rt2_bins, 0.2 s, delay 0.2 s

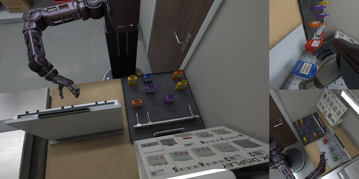R 493 -364 1047, 67 -4 -74, 5 100 -1, 63, tips 13 1 105, 18 77 105, 3 77 106, -10 77 103, -23 79 90. Base. Camera 881 -136 1768, -44 13 -89, 21 98 4

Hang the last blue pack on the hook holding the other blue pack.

0 119 165 128 128 128 128 57 128 128 128 128 128 128 128 128 128 128 128 128 128 128 128 128 128 128
